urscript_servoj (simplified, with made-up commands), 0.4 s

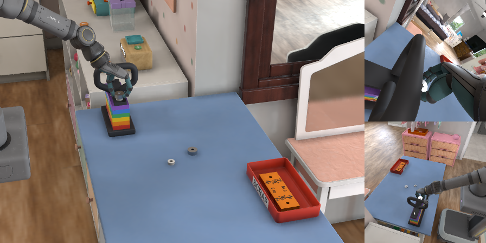R joints -84 43 -57 107 5 29 61, 476 207 147, -1 0 -100, 91 -42 -1, 22, tips 8 22 104, 21 57 105, 5 57 105. Torso joints 554. Base. Camera 209 -1489 1081, 23 82 -52, 96 -26 2
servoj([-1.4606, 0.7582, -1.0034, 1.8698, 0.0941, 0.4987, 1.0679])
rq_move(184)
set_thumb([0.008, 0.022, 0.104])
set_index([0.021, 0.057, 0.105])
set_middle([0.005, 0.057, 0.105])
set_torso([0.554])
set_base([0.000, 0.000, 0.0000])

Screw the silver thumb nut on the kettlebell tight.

servoj([-1.4744, 0.9185, -1.0646, 1.7055, 0.1777, 0.7871, 1.3405])
rq_move(237)
set_thumb([0.017, 0.040, 0.099])
set_index([0.019, 0.047, 0.102])
set_middle([0.005, 0.048, 0.101])
